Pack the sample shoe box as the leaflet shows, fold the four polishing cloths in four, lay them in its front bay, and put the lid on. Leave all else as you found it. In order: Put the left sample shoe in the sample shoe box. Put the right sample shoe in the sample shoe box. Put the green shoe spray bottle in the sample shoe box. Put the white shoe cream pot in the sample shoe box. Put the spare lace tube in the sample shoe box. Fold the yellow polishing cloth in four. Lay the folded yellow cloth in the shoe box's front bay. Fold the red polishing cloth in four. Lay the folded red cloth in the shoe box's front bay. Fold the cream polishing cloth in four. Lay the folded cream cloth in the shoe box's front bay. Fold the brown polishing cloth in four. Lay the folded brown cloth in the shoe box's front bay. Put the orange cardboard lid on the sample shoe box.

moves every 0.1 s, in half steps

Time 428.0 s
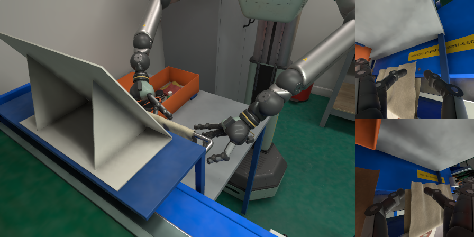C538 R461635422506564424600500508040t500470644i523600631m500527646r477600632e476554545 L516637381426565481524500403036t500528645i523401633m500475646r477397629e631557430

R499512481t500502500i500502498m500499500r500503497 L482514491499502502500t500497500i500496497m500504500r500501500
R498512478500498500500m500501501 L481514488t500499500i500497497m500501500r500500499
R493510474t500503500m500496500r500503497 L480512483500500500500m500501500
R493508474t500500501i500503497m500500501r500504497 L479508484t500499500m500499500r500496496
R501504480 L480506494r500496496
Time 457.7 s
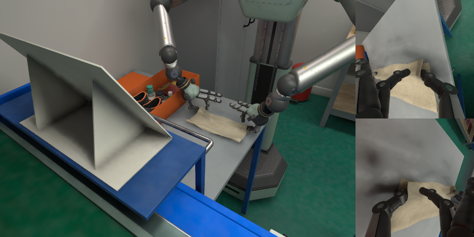C538 R521670487556582493581443483020t500481645i523602629m500518647r477602629e475563554 L566669455475583551543556429020t500520645i523402634m500482647r477399630e645565431

Lm500498500
R501496503t500497500m500502500 Lt500502500m500497500
Li500496496
hold
L502498501t500502500
R497498505t500498500m500502500 L505498498t500502500m500499500
R493498510t500499500m500501500 L513496493i500496497m500499500
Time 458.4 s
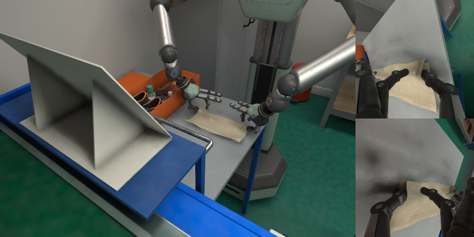C538 R520669488556582493581443483024t500478645i523602629m500520647r477602629e474563554 L566669455475583551543556429025t500522645i523403634m500480647r477399630e646565431

R481496519t500498500m500503500 L527496487t500502500m500498500
R470494527t500499500m500501500 L536494483
R474490525499502502500t500498500m500502500 L531492484499500502500t500502500i500496496m500498500
R482488518496500503500t500499500 L522488489496500503500
R488482510494500503500t500498500 L514482494494500503500i500496497
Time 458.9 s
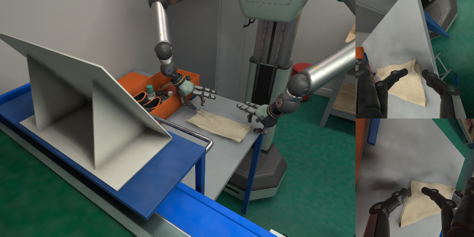C538 R514668493555583492581444483029t500476645i523602629m500523647r477602629e472561560 L573667451474583550543556429030t500524645i523401632m500477647r477399630e652563430

R494474508493500505500t500499500 L509474496493500505500t500501500i500498498m500499500
R494466508492500507500t500499500m500501500 L506464497492500507500i500497497
R496460507490500506500 L505460498492500507500t500501500m500499500e525472495
R498456504491500504500t500499500m500501500 L504458500493500505500
R499458502494500503500 L504458500494500503500
